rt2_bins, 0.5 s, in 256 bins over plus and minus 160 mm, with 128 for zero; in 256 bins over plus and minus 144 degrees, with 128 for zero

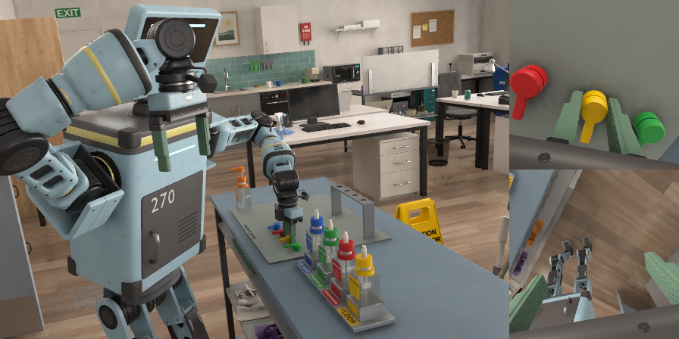R 361 -269 1335, 0 0 -100, 0 -100 0, 110. L 230 402 873, -1 0 -100, 83 -56 0, 27. Base. Camera 886 -922 1515, -49 84 -25, 87 48 -9

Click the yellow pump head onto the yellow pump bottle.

0 128 128 128 128 128 128 0 160 122 172 128 128 127 255 128 128 128
